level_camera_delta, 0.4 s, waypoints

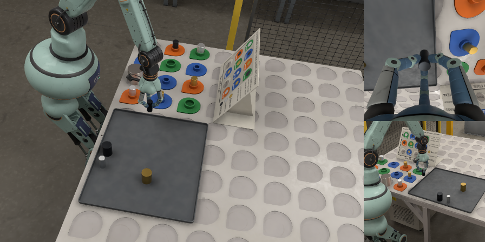R -53 1166 1154, 0 100 0, 73 0 68, 18, tips 0 -17 146, 15 9 146, -15 9 146. Base. Camera 1292, 5 74 67, 100 -7 0

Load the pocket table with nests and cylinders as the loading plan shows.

R575507627501500500485t500524486i469482477m530484478
